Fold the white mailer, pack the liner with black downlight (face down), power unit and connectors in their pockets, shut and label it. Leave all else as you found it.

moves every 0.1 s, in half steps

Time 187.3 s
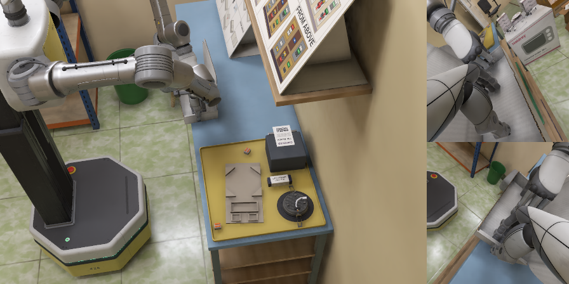C551 R465837559507595470479531593003t517541633i524560634m506560634r489559631e445719497 L459839598511599501467503594079t511498633i524404636m506402635r489401631e412735680

R498506502t497510496i499500500m500498499
R498506500t497510497i500501500
Rt497510497m500499500r501500500
Rt496509497
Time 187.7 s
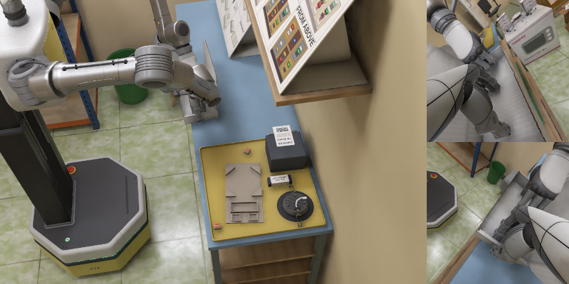C551 R465837559507595470479531593004t517540633i524561634m506560634r489559631e445720497 L459839598511599501467503594079t511498633i524404636m506402635r489401631e412735680

Rt496509497i500499500
Rt496509497m501500500
Rt497508498m500499500
R498502500506502501500t499503499
R498500498514504503500t500501500i500501500m499500500
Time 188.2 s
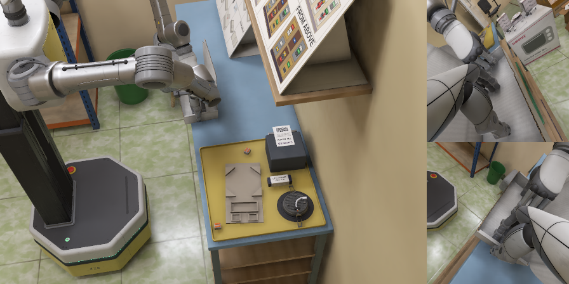C551 R465837559506596471479529593005t517539634i524561634m506560634r489559631e445720496 L459839598511599501467503594078t511498633i524404636m506402635r489401631e412735680

R500500496522504504500t500500499m500501500r500501500
R500496496529502505500t500502500i500501500m500500499r500499500
R499484494526500504500t500502499m500501500r500501500
R499466494520500502500t500501499i500501500r500501500
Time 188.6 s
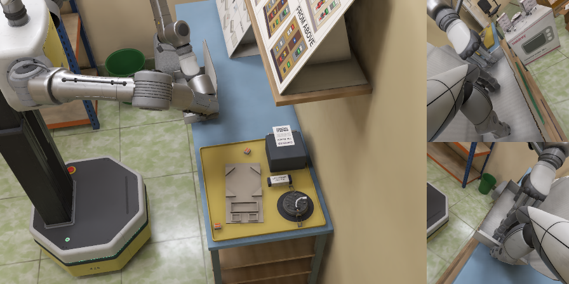C551 R465836559503599488480512597007t516538634i524562634m506560633r489559631e443728481 L459839598510599501467503594079t511498633i524404636m506402635r489401631e412735680

R500450496516500503500t500497499i500505500m500505501r500505500
R500442496516500504500t500501499i500499500m500501500r500501500
R499456494512500503500t500502500
R499478494508500501500t500498501i500504501m501502501r500500501
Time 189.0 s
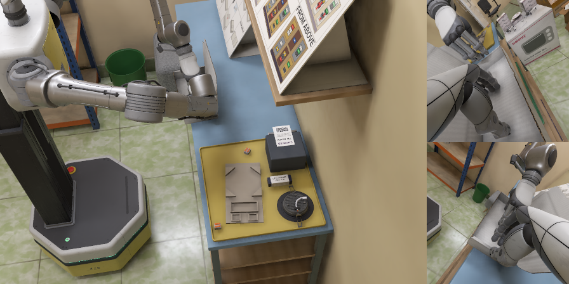C551 R465826559501600498480502598010t516537633i524563634m506563634r489562631e440727472 L459839598511599501467503594078t511497633i524403636m506402635r489401631e412735680

R500494496t500500501i500502501m501499501r500500501
R500500498t500502501i500499501m500498501r500499500
R500500498i500497501m500496501r500495500
Rt501504500i500496500m500496500r500495500
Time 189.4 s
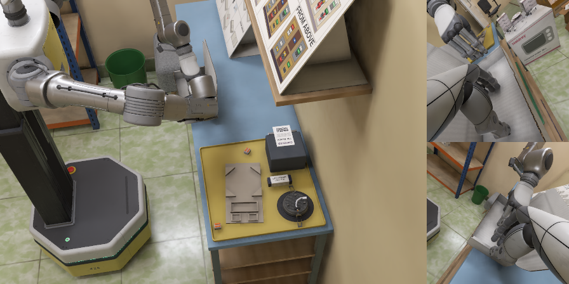C551 R465825558500600500479500598007t517539634i524563635m506561635r489560631e439728470 L459839598510599501467503594078t511498633i524404636m506402635r489401631e412735680

Rt501505500i500495500m500495500r500495500
Ri500495500m500495500
Rt501504500i500495500
Rt500502499i500498499m500499499
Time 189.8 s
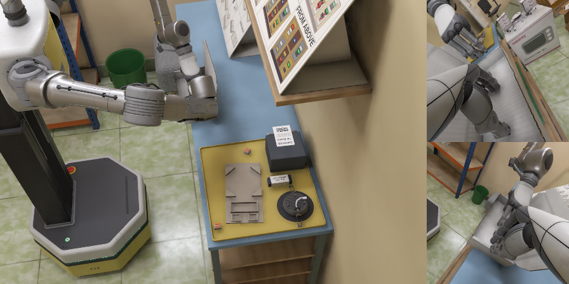C551 R465825558500600500479500598000t517544634i525558636m506555636r489556631e439728470 L459839598510599501467503594079t511498633i524404636m506402635r489401631e412735680

R498506500t501512496i499493497m500496498
R498512500t503523490i498487494m499493496
R500514498t504532484i496482492m499490495
R500514498t503530485
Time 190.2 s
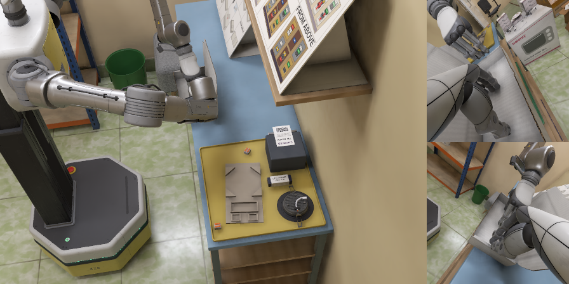C551 R465827558500600500479500598000t519550632i527556635m506552633r489555631e440730470 L459839598510599501467503594079t511498633i524404636m506402635r489401631e412735680

R498516500t503527486i494483492
R498516500t502521488i491485493m500497499
Rt501519489i493482491 L499496508
Rt501518490m500499500 L499480514498498500500
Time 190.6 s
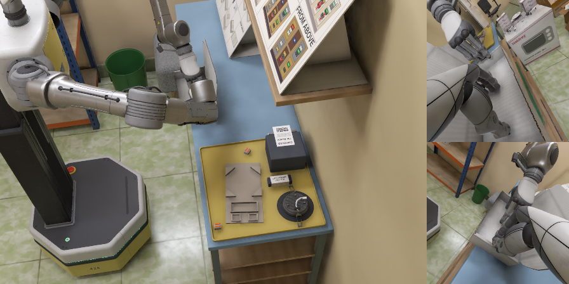C551 R465830558500600500479500598000t520557630i519564637m506546631r489555631e440732471 L459839598510599501467503594078t511496633i524403636m506402635r489401631e412734681

R497476494500504500500t500512493i503478491m500502500r500502500 L489448507498498502500
R495444488500508500500t499501499i504485495m501506502 L473422490498496504500t500498500i500501500m500501500r500501500
R489432473502522500500t497487504i502495498m501513504r500506500 L464424483501476508500i501500500m500500499r500504500
R484444457506538499500i499496499m501510504r500502500 L464446485501454512500t500492501i500503500m500502500r500506500
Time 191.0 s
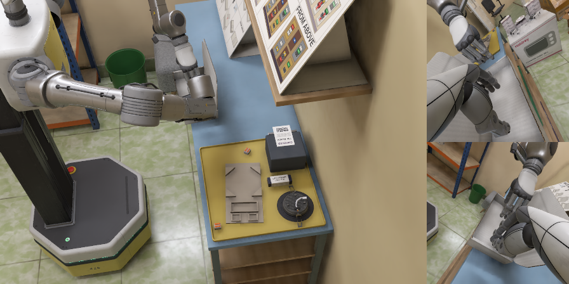C551 R465823556500600501484499599000t520555630i526562637m506549632r489557631e437724466 L456828598509600500463503593076t511495634i525403635m506402635r489402631e409723682

R481460448506550499500t497486504i500500499m500510503r500505500 L469472491501440512500t500498500i500501500m500501500r500501500
R481468446506552499500t498491503i500498499m500505502r500501500 L476490496503436510500t501496500i500503500m500504500r500502500e500520504
R483470445506552499500t499494501i500503500m500505501r500504500 L480500502503436510500t501497500i500505500m500507500r500504500
R483470447506550499500t500499500i500501500m500501500r499500500 L482502502503436510500t501495500i500505500m500506500r500506500
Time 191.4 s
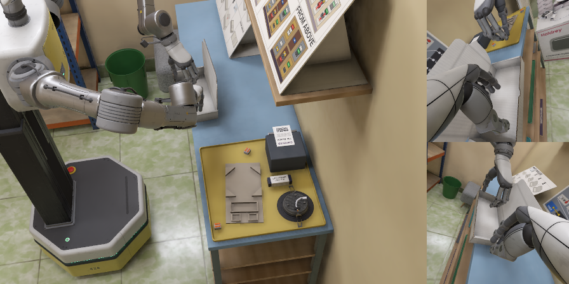C551 R462814544502600505524494597004t517541635i525560636m506560636r489561631e426715453 L449823597498600503424497565067t512490634i525406635m506407635r489407631e408726684

R484474455506542499500t499496500i500504500m500504500r500503500 L480504500503436510500t501496500i500507500m500507500r500505500
R485478465504534500500t499494500i500506500m500506500r500506500 L480506500505436510500t501495500m500505500r500506500e525516470
R490486479502520500500t499491500i500509500m500509500r500509500 L482506502505438510500t501493500i500507500m500507500r500505500e527510465
R495494492t498490500i500510500m500511500r500511500 L484506501503440508500t501496500i500506500r500505500e525510468
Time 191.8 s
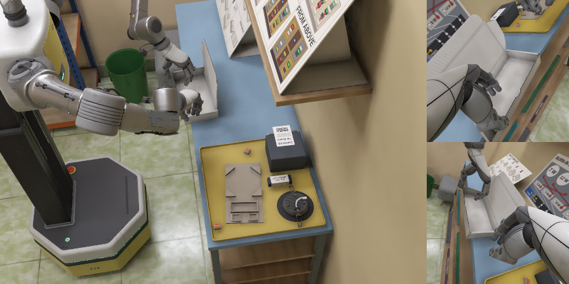C551 R459809536504600508547491588017t516534635i525567635m506567635r489568631e419708447 L445824597489599501403489524053t513483634i525414636m506414635r489414631e411729680

Rt498489500i500511500m500511500r500511500 L486506503503448508500t500497500i500505500m500505500r500505500e523506466
Ri500508500m500508500 L488506503505460506500t500497500i500505500m500505500r500505500e519508472
Rt499495499 L492502501502476504500i500505500m500505500r500505500e512504481
L494502501502490502500t501496500i500504500m500504500r500504500
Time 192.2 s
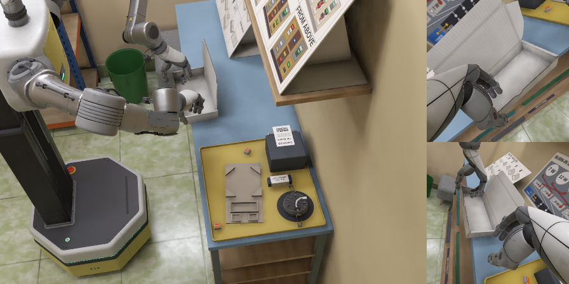C551 R459810536504600508547491588038t514524634i525578635m506578635r489578631e419708447 L443825597485599498401485494042t514479634i525421636m506421635r489420631e415731676

Lt501496500
Lt500496500i500503500
L498500500t500501500i500501500
L498512498t500499500
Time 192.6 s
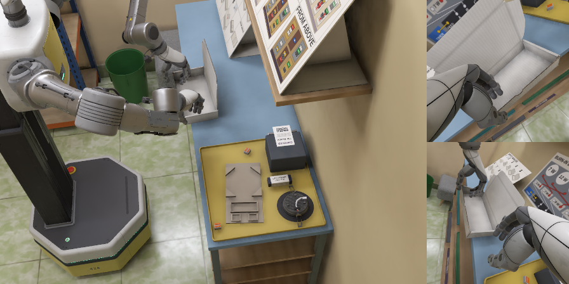C551 R459809536504600508547491588040t514523634i525578635m506579635r489579631e418708447 L443825597484599499401484493035t514476634i525424636m506423635r489423631e415730675

L496528498i500501500m500501500r500501500
L496542500500498500500m500501500
L496546500t500493499i500505499m500502500r500506500
L498536500t500498500i500502500r500502500
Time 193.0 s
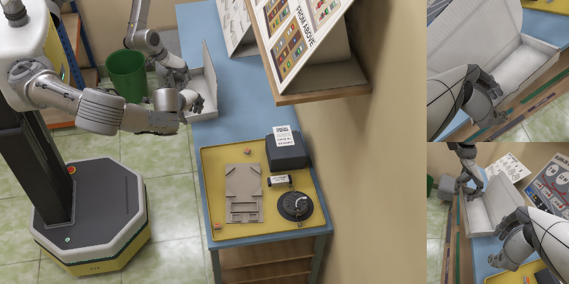C551 R459809536504600508547491588040t514523634i525578635m506579635r489579631e418708447 L442833596484599499402484492032t515474634i525426635m506424635r489425631e417738674

L498520500t501496500i500505500m500505500r500504500
L498508500r500505500
L500502500t501496500i500505500m500505500r500506500
L500502500t501494500i500505500m500506500r500505500
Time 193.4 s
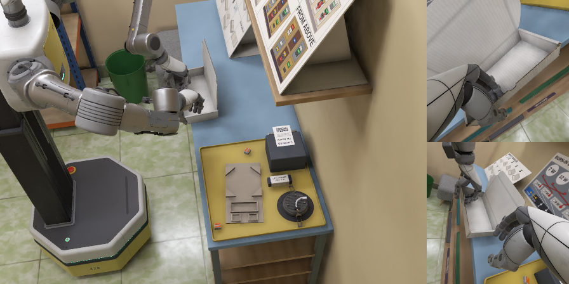C551 R459809536504600508547491588040t514523634i525578635m506579635r489579631e418708447 L443836596484599499402484492023t515470634i525431635m506430635r489431631e417740674

Lt501491500i500505500r500505500
L498500502t501495501i500505500m500505500r500505500
Li500505500m500505500r500505500
L498500502t501497500i500505500m500505500r500505500
